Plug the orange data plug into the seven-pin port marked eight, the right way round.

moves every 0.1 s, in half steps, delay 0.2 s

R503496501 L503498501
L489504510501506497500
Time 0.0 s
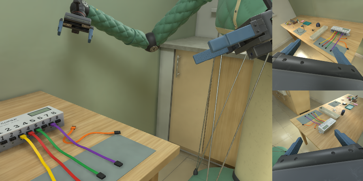C519 R439535504507547412406475479110e525556628 L533524369408536486502539592110e652591437

L470512526504514494500
L450520540505520491500
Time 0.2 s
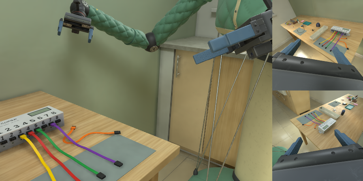C519 R439535504507547412406475479110e525556628 L532525370408537488504538592110e651591436

L435526554505528487500
L427530560506532484500
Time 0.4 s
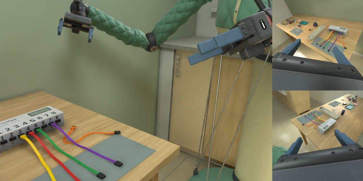C519 R439535504507547412406475479110e525556628 L527527374408540495511537592110e649591433

L427530560505532482500
L427532560503534483500
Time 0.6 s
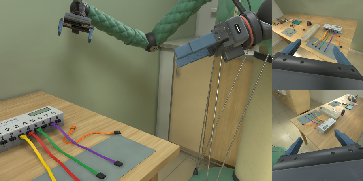C519 R439535504507547412406475479110e525556628 L518530381411546507525534591110e645590428

L427532560501534484460
R503498501 L427534560501532484460
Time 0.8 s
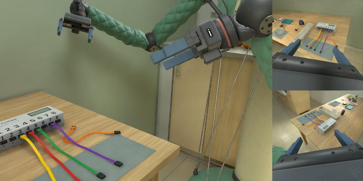C519 R439535504507547412406475479110e525556628 L510534387416551518538531587110e640589422

L426534563500532482460
L427534560500532482460
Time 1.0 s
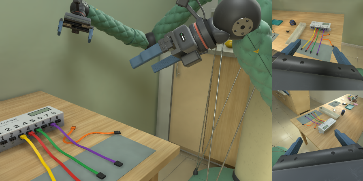C519 R439536504507547412406475479110e525556628 L502538394422556528550528582104e634587417

L427536560498534483460
L429540559497534484464
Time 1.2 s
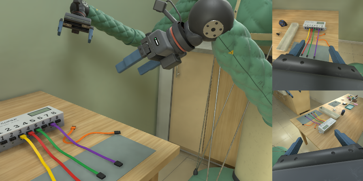C519 R439536504507547412406475479110e525556628 L493542400430561537561524575070e627585413

L429542559497534484500
L430542557495532485500
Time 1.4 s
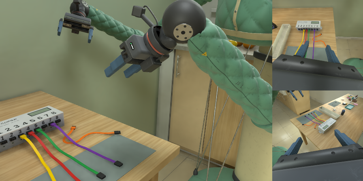C519 R439536504507547412406475479110e525556628 L485547407439566544571521567036e619583409

L432544557495532485500
L435546554493532486500
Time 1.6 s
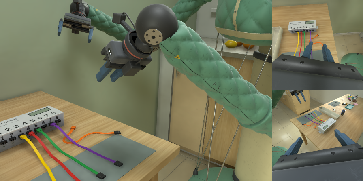C519 R439536504507547412406475479110e525556628 L477552413449570550580518557034e610581406

L435550554491532486500
L440556549491530486500
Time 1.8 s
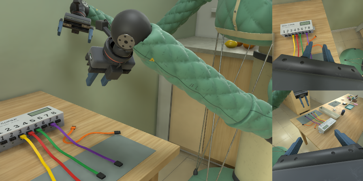C519 R439536504507547412406475479110e525556628 L470558419460574554588514546034e602578405

L441562549491530486500
L448568543489532487500
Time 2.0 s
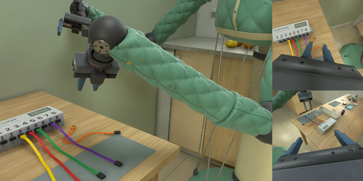C519 R439536504507547412406475479110e525556628 L463564425470578556593510535034e593575404

L454576538488532488500
L466576526488528490500
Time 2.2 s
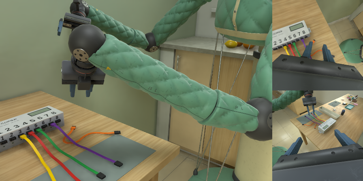C519 R439536504507547412406475479110e526556628 L457572430481581556597507523034e585572405

L479570517489524492500
L491556509493520495500
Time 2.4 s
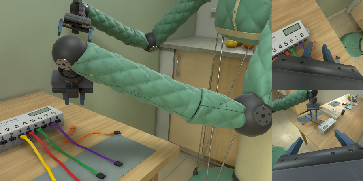C519 R439536504507547412406475479110e526556628 L452581433491584554599503512034e579570405

L497540504494514496500
L500522500
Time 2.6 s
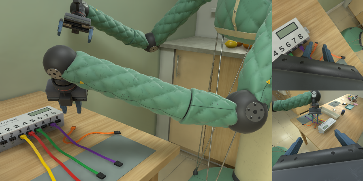C519 R439536504507547412406475479110e526556628 L451588434497586552600501504034e577568405

L503508501497502499500
hold
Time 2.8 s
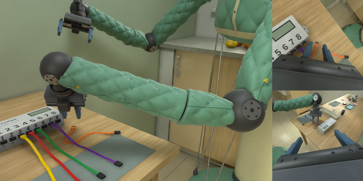C519 R439536504507547412406475479110e526556628 L451591434500586550600500501034e576568405

hold
L502496499
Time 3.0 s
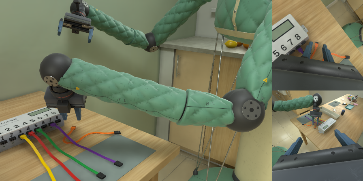C519 R439536504507547412406475479110e526556628 L451591435500587550600500501034e575568405

hold
hold
L504494498
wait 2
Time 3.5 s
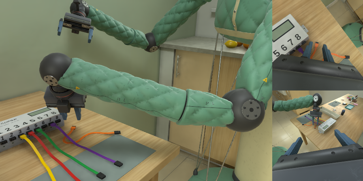C519 R439536504507547412406475479110e526556628 L451591434500587550600500501034e575568405

hold
L502514499
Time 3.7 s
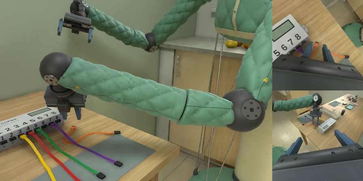C519 R439536504507547412406475479110e526556628 L451591434500587550600500501034e576568405

L502532499501500502500
L502536499
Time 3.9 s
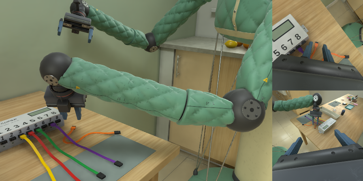C519 R439536504507547412406475479110e526556628 L451592434500587550600500501034e576568405

L500530500
L500522500
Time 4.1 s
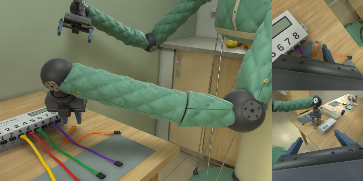C519 R439536504507547412406475479110e526556628 L451596434499587550600500501034e577569406

L503514501500500500491
L502506499
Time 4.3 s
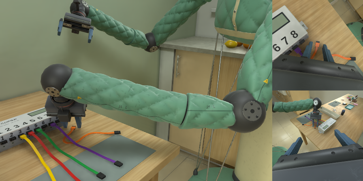C519 R439536504507547412406475479110e526556628 L451599434500586550600500501034e577569407

L502504499
hold
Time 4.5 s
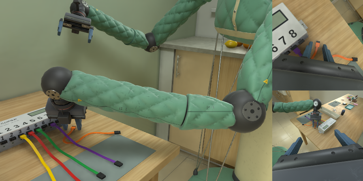C519 R439536504507547412406475479110e526556628 L451600434500586550600500501026e577569407

L502502499500498500475
hold
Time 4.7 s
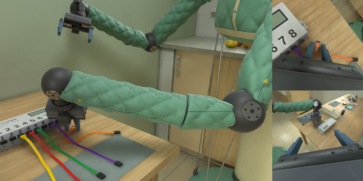C519 R439536504507547412406475479110e526556628 L451600434499586550600500501025e577569407

L503502501500500500500
hold
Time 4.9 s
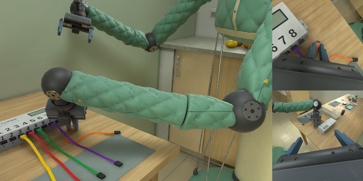C519 R439536504507547412406475479110e526556628 L451600434499586550600500501013e577569407

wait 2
L504494500500494500500
L506484499501488502500
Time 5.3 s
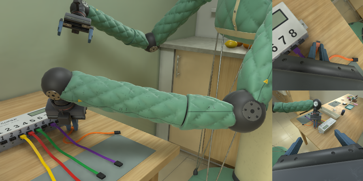C519 R439536504507547412406475479110e526556628 L451600434499586550600500501013e577569407

L506474499501478502500
L508470498500468500500
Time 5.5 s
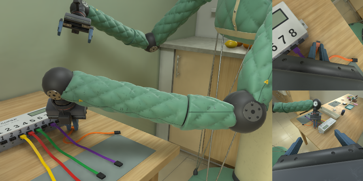C519 R439536504507547412406475479110e526556628 L451599434497586550600501505013e578570407

L509470500500464500500
L507472496500464500500
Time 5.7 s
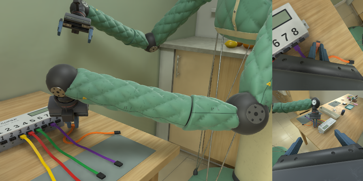C519 R439536504507547412406475479110e526556628 L451596434491586550599501517013e581572408

L504478489500464500500
L499484485500462500500
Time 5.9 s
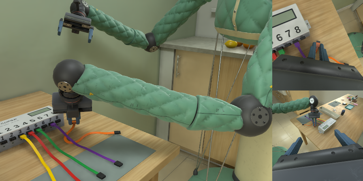C519 R439536504507547412406475479110e526556628 L452593434484586548595501530013e584574410

L494492483500462500500
L492498484500464500500
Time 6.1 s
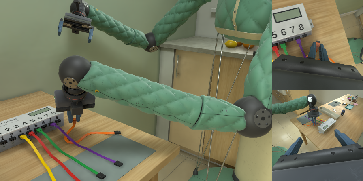C519 R439536504507547412406475479110e526556628 L452592432478586545590500544013e587576412

L489504486500464500500
L485504487500464500500
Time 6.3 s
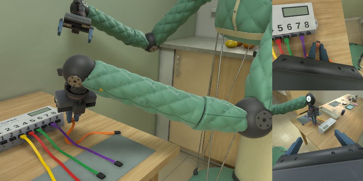C519 R439536504507547412406475479110e526556628 L451592431472586542583500556013e588578414

L485504492500466500500
L488502497498470501500
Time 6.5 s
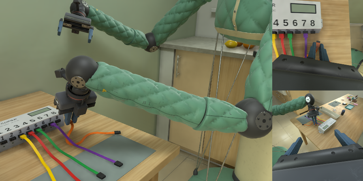C519 R439536504507547412406475479110e526556628 L449593429467586538575500566013e589579417

L487502500498478501500
L487500504500486500500e485498510
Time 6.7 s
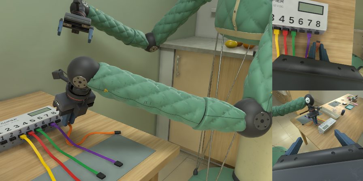C519 R439536504507547412406475479110e526556628 L447593429463586534567500574013e590580420

L489498505
L493498504
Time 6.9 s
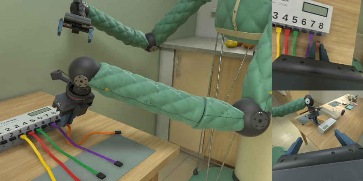C519 R439536504507547412406475479110e525556628 L446593429461586531562500578013e589580421

L497498504
hold
